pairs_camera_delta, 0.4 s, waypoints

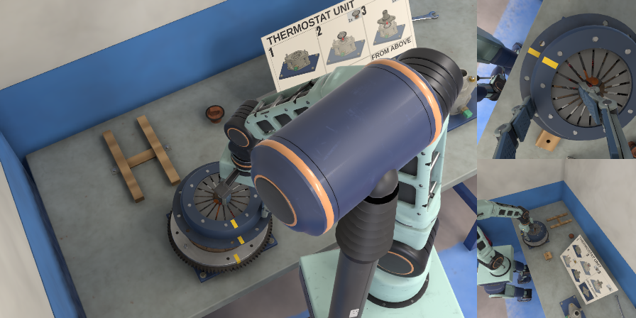R 16 94 1270, -1 55 83, -95 -28 18, 75. Base. Camera 1254, -6 -57 -82

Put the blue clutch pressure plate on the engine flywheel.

position x=-5 y=+2 z=+0 rotation rx=+0.6 ry=-1.5 rz=+0.9 grip=-10
